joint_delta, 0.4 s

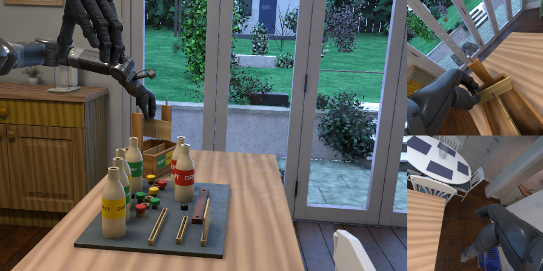R joints 114 38 -82 70 -109 94 -132, 594 -286 461, 0 0 -100, 94 -34 0, 96, tips 15 -12 123, 21 106 124, 4 106 125, -13 107 122, -28 104 102. L joints 53 93 -59 103 49 -78 98, 379 621 187, 12 3 -99, -21 -98 -6, 0, tips 15 -40 124, 23 -54 125, 6 -54 125, -10 -43 56, -22 -42 51. Torso joints 325. Base. Camera 898 -899 494, -19 96 -23, 98 21 4

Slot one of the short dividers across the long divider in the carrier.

Rt500500500 L486498487497489520516500t501490496i499506498m500506497r500500500l500500500 B500500500
